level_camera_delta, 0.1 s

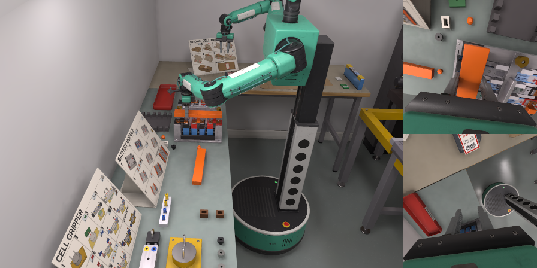R 169 707 2133, 1 100 0, 97 -1 -25, 37. L -72 890 1580, 0 100 0, 2 0 100, 46. Base. Camera 1056, 1 55 84, 100 -1 0

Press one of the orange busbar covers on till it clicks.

R500499499500500500500 L500510499501500500488 B500500500
